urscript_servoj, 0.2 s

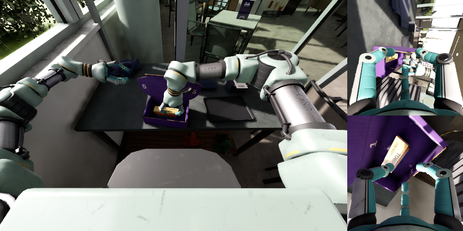R joints 91 16 -99 103 -125 88 66, 478 17 922, 13 11 -98, -99 5 -13, 55, tips 0 -35 147, 31 18 147, -30 17 147. L joints 76 50 -82 57 -49 79 -83, 630 259 1016, 23 -90 -36, 54 -19 82, 51, tips 0 34 147, 29 -16 146, -29 -17 147. Torso joints 377. Base. Camera 100 4 1402, 58 0 -82, 0 -100 0
servoj([1.5861, 0.2724, -1.7349, 1.8039, -2.1849, 1.5376, 1.1597]) # right
rq_move(157) # right
set_thumb([0.000, -0.035, 0.147]) # right
set_index([0.031, 0.018, 0.147]) # right
set_middle([-0.030, 0.017, 0.147]) # right
servoj([1.3275, 0.8660, -1.4320, 1.0031, -0.8474, 1.3750, -1.4537]) # left
rq_move(163) # left
set_thumb([0.000, 0.034, 0.147]) # left
set_index([0.029, -0.016, 0.146]) # left
set_middle([-0.029, -0.017, 0.147]) # left
set_torso([0.377])
set_base([0.000, 0.000, 0.0000])

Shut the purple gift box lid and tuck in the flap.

servoj([1.5667, 0.5493, -1.7299, 2.1003, -2.3391, 1.4237, 1.2261]) # right
rq_move(168) # right
set_thumb([0.000, -0.032, 0.146]) # right
set_index([0.028, 0.016, 0.146]) # right
set_middle([-0.027, 0.016, 0.146]) # right
servoj([1.3750, 0.8282, -1.5355, 1.0707, -0.8684, 1.0019, -1.0715]) # left
set_base([0.000, 0.000, 0.0001])
